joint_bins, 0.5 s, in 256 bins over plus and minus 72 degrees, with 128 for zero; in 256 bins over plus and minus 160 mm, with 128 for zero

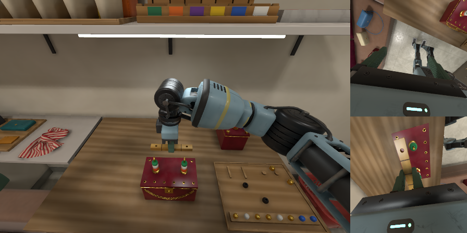R joints 100 16 -77 90 -98 101 -9, 484 -37 1022, 0 -1 -100, -99 15 0, 19. L joints 133 69 -75 130 -56 112 -111, 289 301 1205, 0 0 -100, 0 -100 0, 110. Torso joints 474. Base. Head -7 37. Camera 153 -10 1408, 79 -10 -60, -12 -99 0

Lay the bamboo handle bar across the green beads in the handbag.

127 127 127 127 127 127 128 0 128 128 128 128 128 128 128 255 128 128 128 128 128 128
